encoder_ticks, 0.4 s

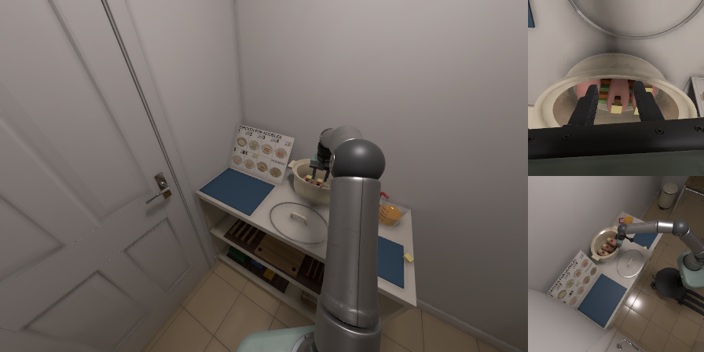R joints 15 39 -2 75 0 59 8, 657 -183 208, 12 -6 -99, 42 91 0, 44. Torso joints 565. Base. Head -5 38. Camera 18 143 739, 78 -7 -62, -9 -100 0
2214,2491,2020,2897,2052,2717,2145,44,565,0,0,2048,1991,2481

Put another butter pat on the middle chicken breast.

2213,2400,1998,3178,1975,2556,2068,44,565,0,0,2048,1992,2480
